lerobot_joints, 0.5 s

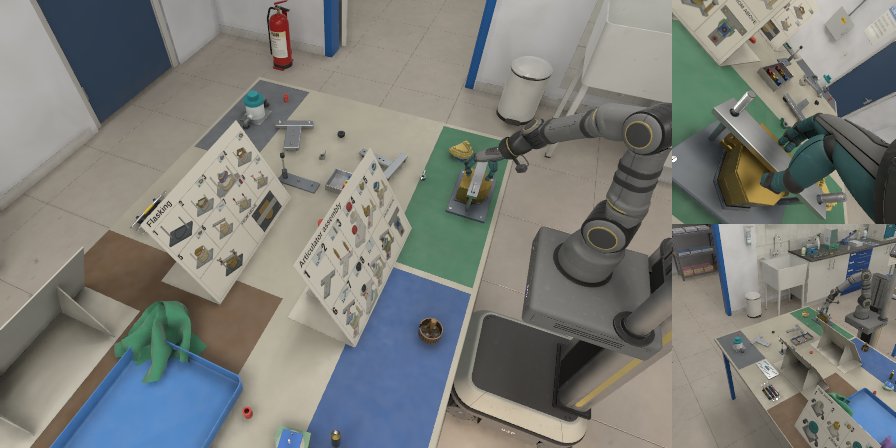R joints 21 2 -23 132 61 28 -94, 380 -193 98, 2 -2 -100, 100 -3 2, 42, tips 13 12 105, 17 67 105, 3 67 106. Torso joints 515. Base. Camera 418 862 1032, 24 -59 -77, -93 -37 -1
{"j1.pos": 20.9, "j2.pos": 2.2, "j3.pos": -22.8, "j4.pos": 132.4, "j5.pos": 61.5, "j6.pos": 28.3, "j7.pos": -93.8, "grip.pos": 52, "thumb_x.pos": 12.6, "thumb_y.pos": 12.3, "thumb_z.pos": 104.6, "index_x.pos": 17.3, "index_y.pos": 67.4, "index_z.pos": 105.3, "middle_x.pos": 3.1, "middle_y.pos": 66.9, "middle_z.pos": 105.6, "t1.pos": 515.3, "forward.pos": 0.0, "left.pos": 0.0, "turn_left.pos": 0.0}

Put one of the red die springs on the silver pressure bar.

{"j1.pos": 19.7, "j2.pos": -3.7, "j3.pos": -20.9, "j4.pos": 126.4, "j5.pos": 43.1, "j6.pos": 34.2, "j7.pos": -73.6, "grip.pos": 53, "thumb_x.pos": 12.8, "thumb_y.pos": 11.3, "thumb_z.pos": 104.6, "index_x.pos": 17.2, "index_y.pos": 67.3, "index_z.pos": 105.4, "middle_x.pos": 3.1, "middle_y.pos": 66.4, "middle_z.pos": 105.5, "t1.pos": 515.3, "forward.pos": 0.0, "left.pos": 0.1, "turn_left.pos": 0.0}
